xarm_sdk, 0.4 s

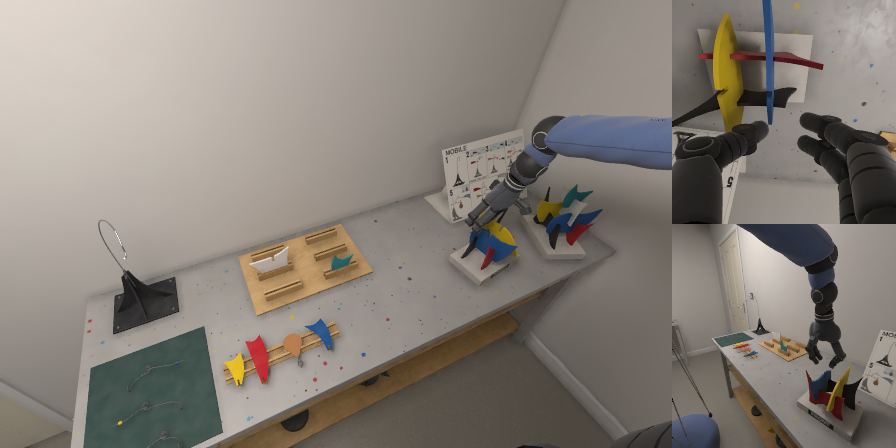R 768 -690 189, 20 11 -97, -29 96 5, 36, tips 0 -30 176, 15 28 178, -15 28 178. Base. Head -15 43. Camera 135 -33 922, 70 -18 -69, -26 -97 -1
arm.set_servo_cartesian([768.4, -690.2, 189.5, 177.2, 13.2, -163.7])
arm.set_gripper_position(199)
arm.move_thumb(0.0, -30.1, 176.5)
arm.move_index(15.2, 27.9, 177.9)
arm.move_middle(-15.2, 28.1, 177.7)
base.move(0.0, 0.0, 0.0)
head.move(-14.9, 43.1)

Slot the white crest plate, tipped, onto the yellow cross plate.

arm.set_servo_cartesian([789.6, -571.6, 195.0, 170.1, 9.8, -177.2])
arm.move_thumb(0.0, -30.3, 176.4)
arm.move_index(15.2, 28.3, 177.9)
arm.move_middle(-15.2, 27.7, 177.7)
